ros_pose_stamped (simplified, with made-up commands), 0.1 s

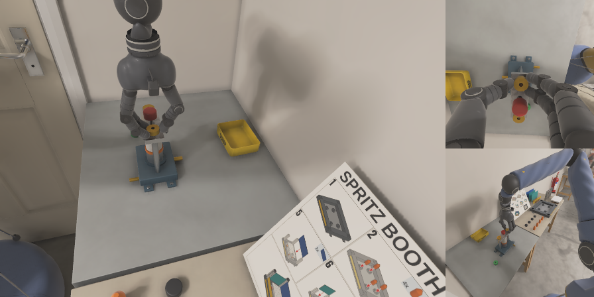R 512 -552 179, 0 -1 -100, -76 64 -1, 20, tips 0 -22 177, 15 22 179, -15 19 179. Base. Camera 168 -924 578, 65 35 -68, 54 -84 8
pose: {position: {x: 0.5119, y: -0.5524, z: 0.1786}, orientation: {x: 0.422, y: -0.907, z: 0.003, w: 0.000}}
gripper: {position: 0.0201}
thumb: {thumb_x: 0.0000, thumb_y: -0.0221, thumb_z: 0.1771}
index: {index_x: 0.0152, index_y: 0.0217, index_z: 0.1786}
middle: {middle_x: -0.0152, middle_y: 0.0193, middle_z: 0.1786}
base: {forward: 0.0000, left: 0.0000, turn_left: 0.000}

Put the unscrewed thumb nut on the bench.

pose: {position: {x: 0.5120, y: -0.5523, z: 0.1783}, orientation: {x: 0.422, y: -0.907, z: 0.003, w: 0.000}}
gripper: {position: 0.0035}
thumb: {thumb_x: 0.0000, thumb_y: -0.0134, thumb_z: 0.1741}
index: {index_x: 0.0152, index_y: 0.0160, index_z: 0.1765}
middle: {middle_x: -0.0152, middle_y: 0.0149, middle_z: 0.1765}
base: {forward: 0.0001, left: -0.0001, turn_left: 0.000}
